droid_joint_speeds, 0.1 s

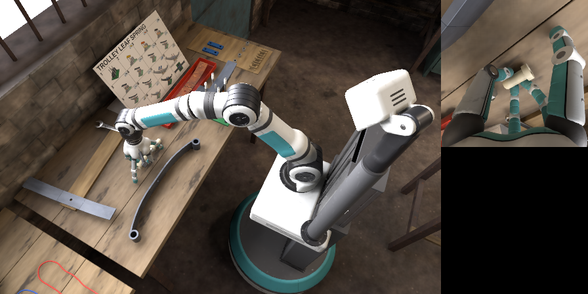R joints -19 36 81 2 62 18, 645 208 866, 0 3 -100, 100 0 0, 20, tips 0 -17 147, 89 -29 145, 11 15 146, -11 15 146, -89 -29 145. Torso joints 539. Base. Camera 84 594 1923, 25 -47 -85, -89 -46 0

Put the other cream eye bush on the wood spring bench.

[0.00, 0.00, 0.00, 0.00, 0.00, 0.00, 0.86, 0.000, -0.014, -0.001, 0.000, 0.000, 0.000, 0.004, 0.021, 0.004, 0.000, 0.000, 0.000, 0.000, 0.000, 0.000, 0.000, 0.000, 0.000, 0.00]
